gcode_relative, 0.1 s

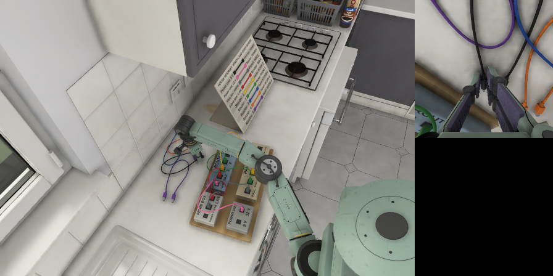R 769 -373 21, -10 -11 -99, 75 -66 0, 11. Base. Camera 397 353 1197, 25 -56 -79, -94 -33 -6

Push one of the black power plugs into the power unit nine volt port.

G91 G1 X1.6 Y2.0 Z8.5 A-0.1 B-1.1 C0.0 S0.2
